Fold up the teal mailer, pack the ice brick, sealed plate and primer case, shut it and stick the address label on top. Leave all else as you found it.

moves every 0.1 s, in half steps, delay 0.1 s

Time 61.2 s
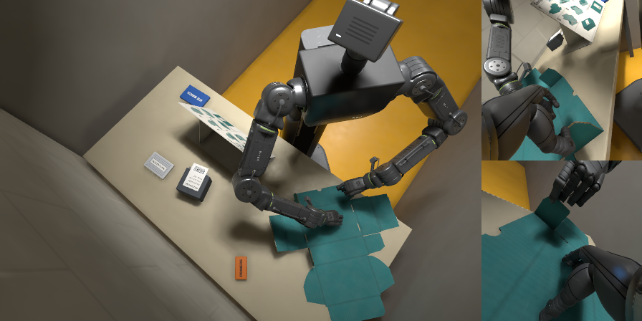C570 R575812295504600499599497512080t512490603i518589604m503590605r490590602l477588586e490732309 L593797323497600500598503520024t513484589i513432591m505463562r492466556l482467550e675739371

Rt502505501 L449534485498500514500t500504501
L463542487495500524500t500505501
L478546494492500533500t500505501
L486546495492500533500
L494544495494498525500t500503500
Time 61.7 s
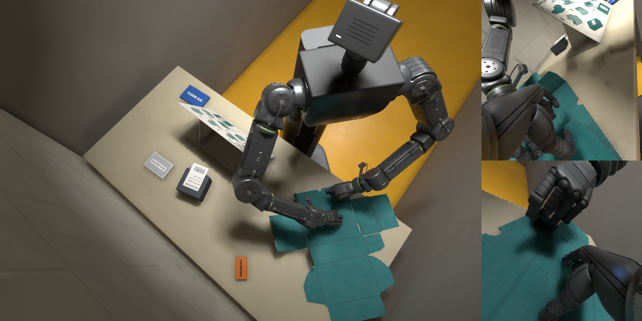C570 R575812294503600499599497512080t513490603i518589604m504590605r490590602l477588586e490732309 L583805321484599498597516519028t512488590i513432591m505463562r492466556l482467550e668746369

L496540495
L498528497
hold
Lt501500500
Rt502506502 L503502498
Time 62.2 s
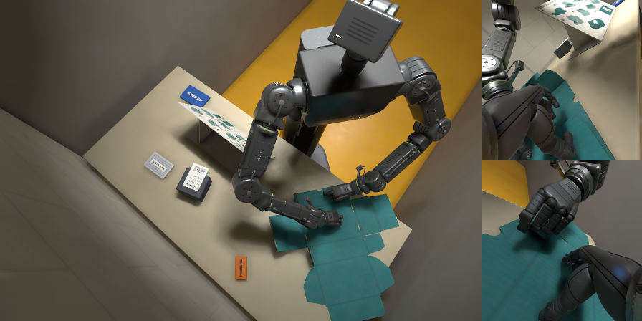C570 R575812294503600499599497512080t513490603i518589604m504590605r490590602l477588586e490732309 L582811321476597495595524520030t512490591i513432591m505463562r492466556l482467550e666747370

Rt502507502
Rt502506501
L512480499502500499500
Rt501505501 L527444502502500496500
Rt501504500 L548412507501500494500t500499500
Rt501503500m497506500 L567400513502500493500
